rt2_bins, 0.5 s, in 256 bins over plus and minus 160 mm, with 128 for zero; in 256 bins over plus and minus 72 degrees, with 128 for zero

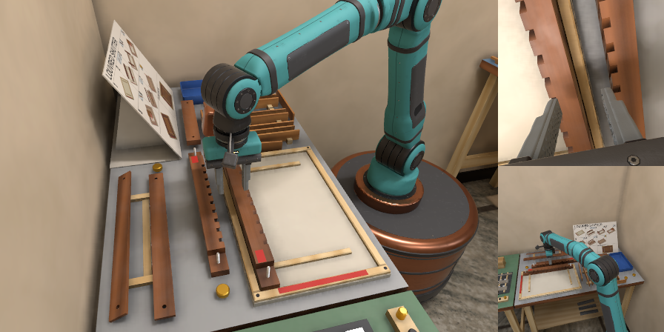R 728 386 91, -1 0 -100, 100 8 -1, 44. Camera 793 966 607, -13 -77 -62, -99 16 2

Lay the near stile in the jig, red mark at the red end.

0 168 104 106 128 127 128 144
